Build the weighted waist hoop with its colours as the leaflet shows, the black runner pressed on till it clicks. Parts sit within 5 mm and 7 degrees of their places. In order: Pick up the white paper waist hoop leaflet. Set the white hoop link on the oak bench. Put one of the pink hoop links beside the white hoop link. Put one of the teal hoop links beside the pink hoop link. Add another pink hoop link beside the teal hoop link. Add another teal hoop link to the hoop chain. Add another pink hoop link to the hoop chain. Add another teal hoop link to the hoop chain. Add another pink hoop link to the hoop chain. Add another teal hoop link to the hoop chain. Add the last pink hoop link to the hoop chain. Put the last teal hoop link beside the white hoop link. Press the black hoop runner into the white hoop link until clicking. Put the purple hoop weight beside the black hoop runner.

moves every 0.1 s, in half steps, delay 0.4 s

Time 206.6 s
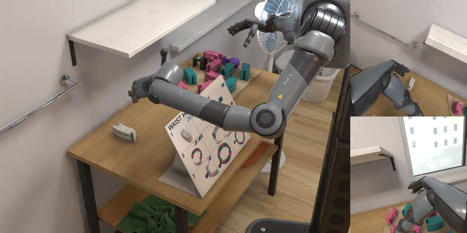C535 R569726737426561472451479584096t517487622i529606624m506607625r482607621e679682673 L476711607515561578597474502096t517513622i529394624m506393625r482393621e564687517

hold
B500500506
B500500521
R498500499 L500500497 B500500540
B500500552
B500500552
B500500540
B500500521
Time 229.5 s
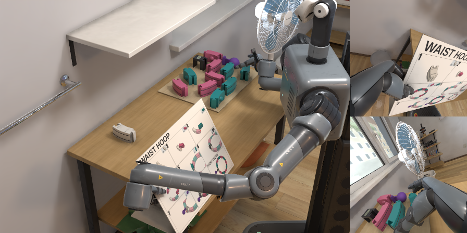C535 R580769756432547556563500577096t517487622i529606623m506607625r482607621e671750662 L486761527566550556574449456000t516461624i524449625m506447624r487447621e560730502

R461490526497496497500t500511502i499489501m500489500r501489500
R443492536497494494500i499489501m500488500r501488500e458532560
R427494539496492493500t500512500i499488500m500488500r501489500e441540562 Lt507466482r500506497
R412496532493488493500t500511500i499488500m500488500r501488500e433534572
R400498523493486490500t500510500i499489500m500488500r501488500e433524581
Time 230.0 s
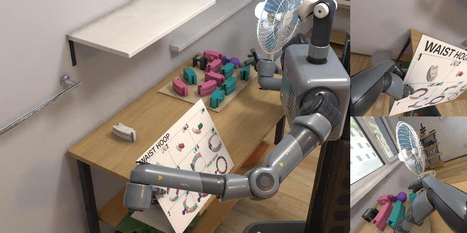C535 R578768758431548555563500578096t517490623i529602624m506604625r482604621e669752667 L486761527566550556574449456000t516461624i524449625m506447624r487447621e560730502

R396498513493484490500t500503500i500501500m500498500r501493500e430516578
R397498505493484490500t500510500i500496500m500498500r500495500e428510569
R395500495495484489500t500501500i500498500m500498500r500498500e427506559
R396500486495482489500t500503500i500496500m500495500r500498500e428504552
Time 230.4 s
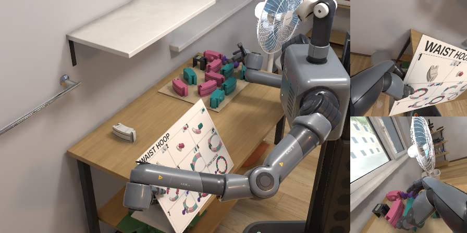C535 R560768765430554547556500583065t517505624i527586625m506588625r484588621e655760683 L486761527566550556574449456000t517461624i524449625m506447624r487447621e560731502

R405500467493480490500t500505500i500497500m500498500e438500540
R415500446495476489500t501519497i499490499m500496499r500499500e450500529
R424498432496474487500t500500499i500499500m500499500e457498522
R430496426496472487500t500496500i500501500m500499500e459496520
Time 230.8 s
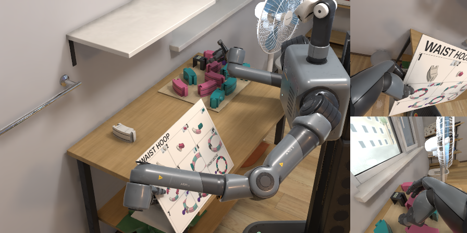C535 R536768765430561536546500589055t517511624i527582625m506583625r484581621e638761696 L486761527566550556574450456000t517461624i524449625m506447624r487447621e560730502

R432496424495470486500e461494520
R435496421495468486500e463494519
R442496420497466486500e467492518
R451498423499464487500e470490518
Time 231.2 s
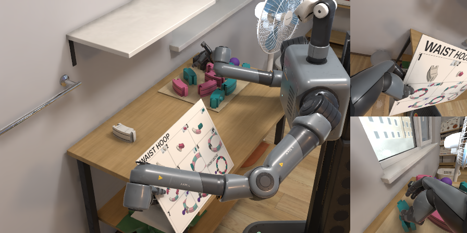C535 R518768752431569521529499596043t517519623i526577625m506580624r484581621e628761701 L486761527566550556574449456000t517461624i524449625m506447624r487447621e560730502

R458498427499464487500
R462498428499464487500
R466496433502466487500
R470498434502466487500
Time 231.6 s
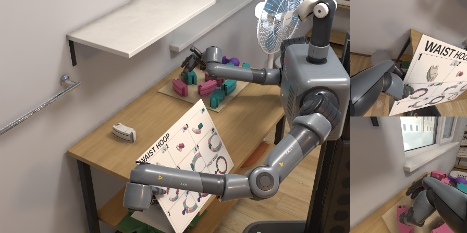C535 R505768734436577504505499600049t517514623i527579625m506580624r484580621e620759705 L486761527566550556574449456000t517461624i524449625m506447624r487447621e560730502

R477498436503464489500e481484518
R480498436503464489500e484482518 Lt508466482i498521490m500505497
R484498440503464489500e483484517
R486498442504464490500e483484514
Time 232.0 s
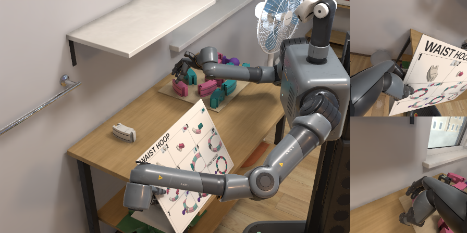C535 R497767718445583489479499598049t517514623i527579625m506580624r484580621e614757708 L486761527566550556574449456000t517461624i524449625m506447624r487447621e560730502

R488500445506464492500e487486512
R490498446504464493500e487484512
R496500446504464493500
R497500448506466492500
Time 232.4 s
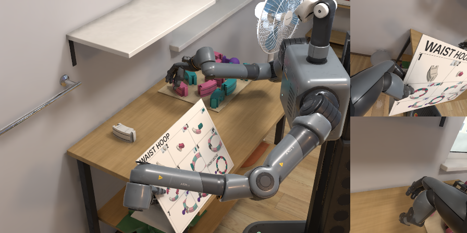C535 R493767704457588478453499588049t517514623i527579625m506580624r484580621e610754712 L486761527566550556574450456000t517461624i524448625m506447623r487447621e560730502

R491500450507466493500
R485500456507464493500
R474502461506464494500
R463502464507464496500
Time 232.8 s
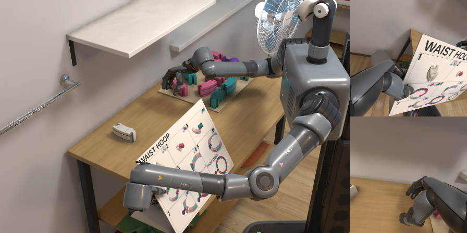C535 R492768691470591472431499572049t517514623i527579625m506580624r484580621e607751714 L486761527566550556574450456000t517461624i524448625m506447623r487447621e560730502

R458504468507464496500
R458502468507464496500
R458502468509464497500
R460502469509464497500
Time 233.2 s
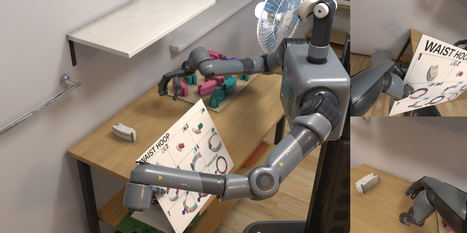C535 R488768681482594471414500551049t517514623i527579625m506580624r484580621e599747716 L486761527566550556574450456000t517461624i524448625m506447623r487447621e560730502

R461504468507466499500
R461504468508466500500
R462504469508464500500
R464502471507464502500
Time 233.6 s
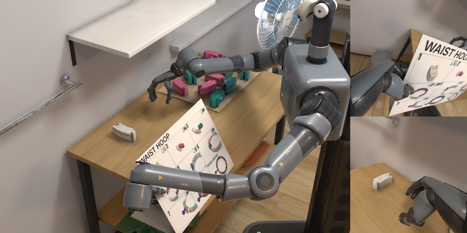C535 R479769674493596474403500525049t517514623i527579625m506580624r484580621e587743715 L486761527566550556574450456000t517461624i524448625m506447623r487447621e560730502

R464504471507464502500
R464504471507464502500
R464502471507464502500
R465502470507466504500 Lm500505499
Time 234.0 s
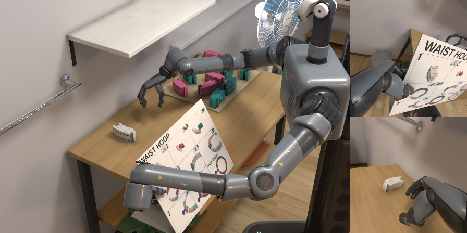C535 R471770667501598479400500498049t517514623i527579625m506580624r484580621e577740711 L486761527566550556574450456000t517461624i524448625m506447623r487447621e560730502

R467502471507466504500
R467502471507464504500
R467500471507464504500
R468502472507464504500
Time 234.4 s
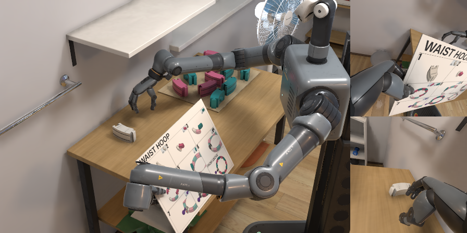C535 R463771661505599485404500471049t517514623i527579625m506580624r484580621e566737706 L486761527566550556574450456000t517461624i524448625m506447623r487447621e560730502

R469502474506464506500
R469502474506464506500
R469502474506464506500
R469502474506466506500
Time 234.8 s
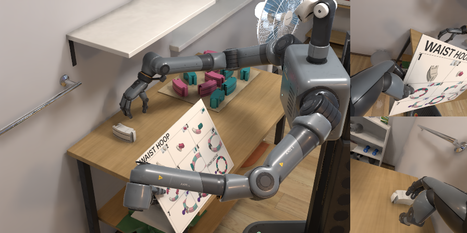C535 R456771655505600492416500446049t517514623i527579625m506580624r484580621e556733698 L486761527566550556574450456000t517461624i524448625m506447624r487447621e560730502

R475504480504472504500
R481506483503478506500
R486510488501484504500
R492512494501488501500
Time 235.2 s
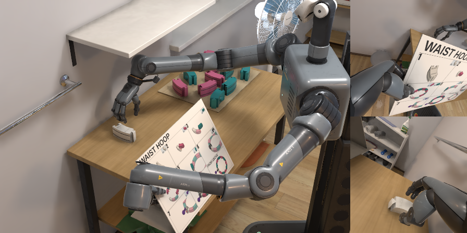C535 R449772649503600497434500425049t517514623i527579625m506580624r484580621e547728687 L486761527566550555574450456000t517461624i524448625m506447624r487447621e560730502

R497508497
hold
hold
hold
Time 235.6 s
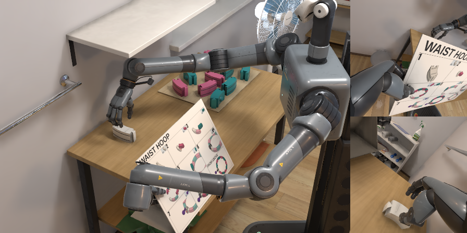C535 R445774646501600499446499416049t517514623i527579625m506580624r484580621e543725680 L486761527566550556574450456000t517461624i524448625m506447624r487447621e560730502

hold
hold
hold
R500498503
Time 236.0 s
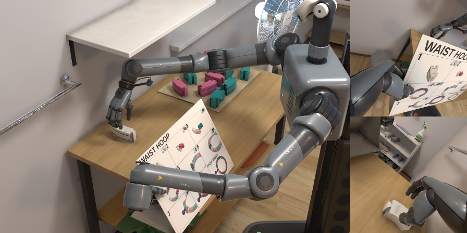C535 R444775645500600499448500415049t517514623i527579625m506580624r484580621e542724678 L486761527566550556574450456000t517461624i524448625m506447624r487447621e560730502

hold
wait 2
R501506507t500495500i500504500m500504500r500504500
R503514514 Lt507466483m500506497r500507496
R501522513
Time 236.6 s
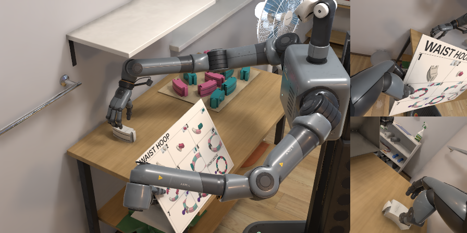C535 R444775646500600499448500415049t517514623i527579625m506580624r484580621e542724678 L486761527566550556574450456000t517461624i524448625m506447624r487447621e560730502

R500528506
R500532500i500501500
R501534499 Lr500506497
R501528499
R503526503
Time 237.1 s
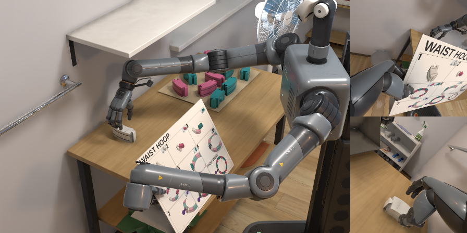C535 R444778648500600499448500415057t517510623i527583625m506584624r484584621e542725677 L486761527566550556574450456000t517461624i524448625m506447624r487447621e560730502

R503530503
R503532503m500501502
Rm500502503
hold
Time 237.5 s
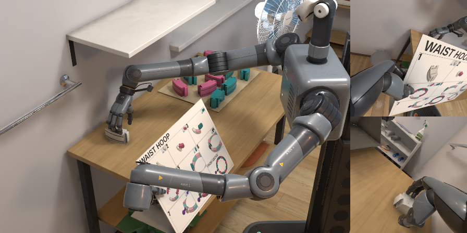C535 R444783647499600499448498415057t517509623i527584625m506583623r484584621e542726675 L486761527566550556575450456000t517461624i524448625m506447624r487447621e560730502

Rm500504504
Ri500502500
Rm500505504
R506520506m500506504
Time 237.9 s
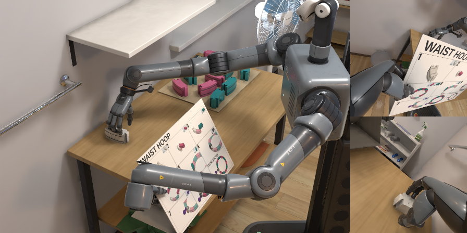C535 R444783647497600497448496415056t517509623i527583625m506582623r484584621e542726675 L486761527566550556575450456000t517461624i524448625m506447624r487447621e560730502

R506508506
R504498504m500506504
R501490501504500496500m500505503
R494490497507498504500i500499500
R487494493510494513500m500500499
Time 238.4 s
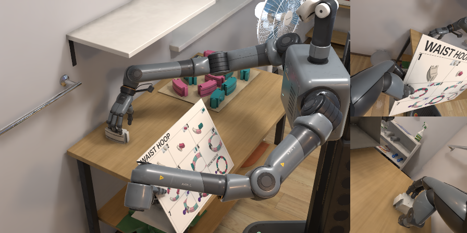C535 R444782648498600498448497415058t517509623i527584625m506583625r484584621e542727676 L486761527566550556575450456000t517461624i524448625m506447624r487447621e560730502

R485496493510492516500m500497497
R482496493511492517500m500496497
R480498491511492517500
R483502491510494516500
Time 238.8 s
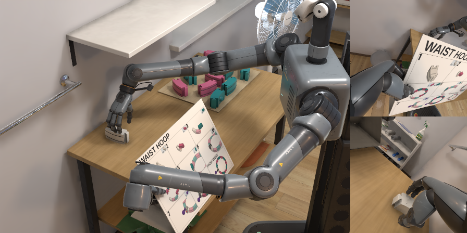C535 R443781647495600502450499414060t517509623i527584625m506588627r484584621e543727677 L486761527566550556574450456000t517461624i524448625m506447624r487447621e560730502

R490506496505496511500
R497514500
R501520501
R501522499
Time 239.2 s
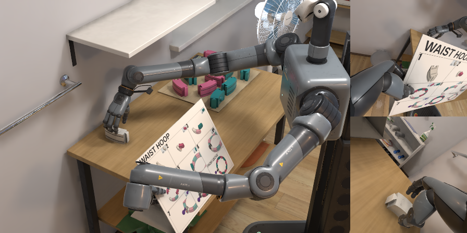C535 R438780646482598509455500411058t517509623i527584625m506584625r484584621e543727676 L486761527566550556574450456000t517461624i524448625m506447624r487447621e560730502

R500520500
R500514500
R501510501
R501508501
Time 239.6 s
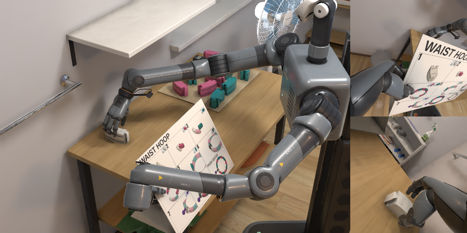C535 R438784645480597510456500410058t517509623i527584625m506584625r484584621e543729675 L486761527566550556574450456000t517461624i524448625m506447624r487447621e560730502

hold
hold
hold
Rt500505500i500495500m500495500r500495500
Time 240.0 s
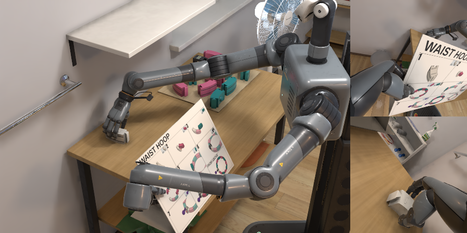C535 R438787646480597510456500410058t517509623i527584625m506584625r484584621e543729674 L486761527566550556574450456000t517461624i524448625m506447624r487447621e560730502

hold
Rt500505500i500495500m500495500r500495500
Rt500504500i500495500m500495500r500495500
Rt500504500i500495500m500495500r500495500
Rt500504500i500495500m500495500r500495500
Rt500504500i500495500m500495500r500495500
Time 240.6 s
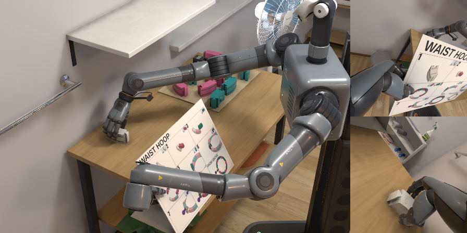C535 R438787646480597510456500410050t517513623i527579625m506580625r484580621e543729674 L486761527566550556574450456000t517461624i524448625m506447624r487447621e560730502

Rt500504500i500495500m500495500r500495500
Rt500504500i500495500m500495500r500495500
Rt499500500i500499500m500499500r501494500
Rt501512498i500494499m500497499
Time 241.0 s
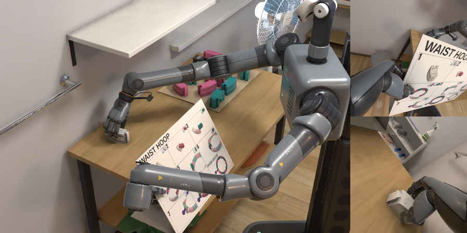C535 R438787646480597510456500410041t517517623i526574625m506575625r485575621e543729674 L486761527566550556574450456000t517461624i524448625m506447624r487447621e560730502

Rt502525494i499488497m500494498
Rt503534489i499482495m500491497r500495498
Rr500494498
R501486499t503533489i498480494m500489497
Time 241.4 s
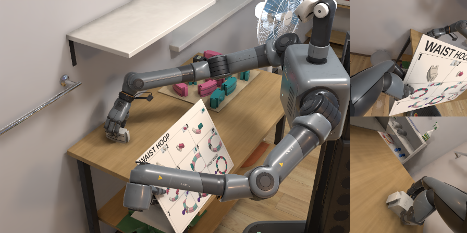C535 R438787646480597510456500410036t517518624i526571625m506571625r486568621e543729674 L486761527566550556574450456000t517461624i524448625m506447624r487447621e560730502

R501464499
R501440501e501482527
R501420504m500489496
R512420516500510500500
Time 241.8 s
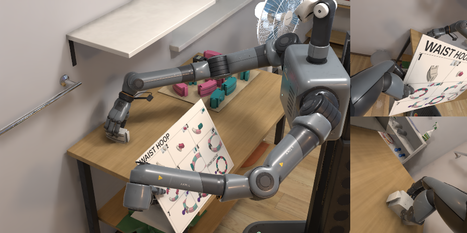C535 R438787646480597510456500410032t517522623i526570625m506570625r486568621e543729675 L486761527566550556574450456000t517461624i524448625m506447624r487447621e560730502

R530436537500524500500
R541462552499532499500
R540478550499536499500
R534488545500536500500
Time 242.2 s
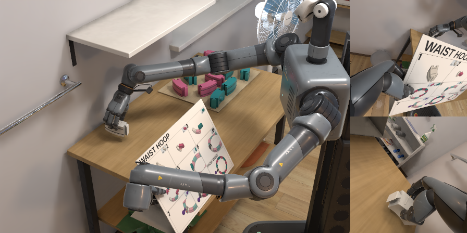C535 R438773646480597510455500411032t517521623i526570625m506570625r486567621e544726682 L486761527566550556574450456000t517461624i524448625m506447624r487447621e560730502

R529492539500536500500 Li498521491r500505498
R528496535499538499500
R526498533500538500500
R523500530500538500500
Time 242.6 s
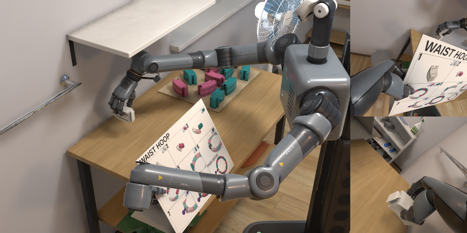C535 R445766655483597514437500423032t517521623i526570625m506570625r486567621e551729694 L486761527566550556574450456000t517461624i524448625m506447624r487447621e560730502

R522500529500536500500
R521500527500536500500
R521500527501538499500
R519502526501538499500
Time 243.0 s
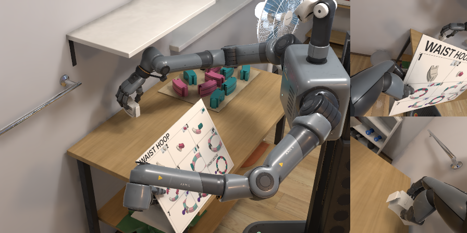C535 R452765663487597518418499443032t517521623i526569625m506570625r486567621e559732702 L486761527567550556574449456000t517461624i524449625m506447624r487447621e560730502

R519502523500536500500
R518502522500536500500
R518504524501538499500
R516504523501538499500e500502500
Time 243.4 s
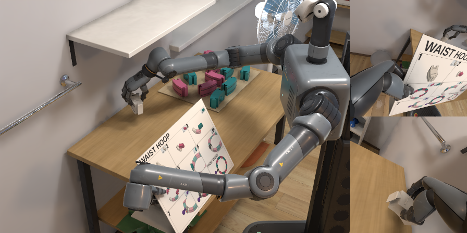C535 R456765670493598521405499469032t517521623i526569625m506570625r486567621e563734705 L486761527566550556574449456000t517461624i524449625m506447624r487447621e560730502

R517504520500536500500
R515502522500536500500
R515504522500536500500
R515506522500538500500
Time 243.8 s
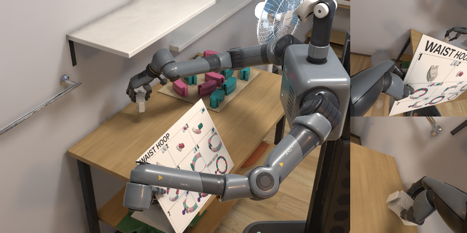C535 R461766676500598522400499501032t517521623i526569625m506570624r486567621e565736705 L486761527566550556574449456000t517461624i524449625m506447624r487447621e560731502

R515506519501538499500
R514506517501536499500
R514506520500536500500
R514506520500536500500
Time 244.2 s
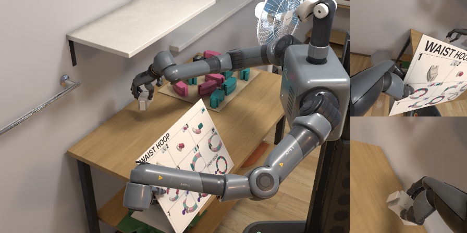C535 R464766680505598521403499525032t517521623i526569625m506570624r486567621e565738704 L486761527566550556574449456000t517461624i524449625m506447624r487447621e560731502

R515506519501536499500
R514508517501538499500
R511508517500538500500
R511508517500536500500
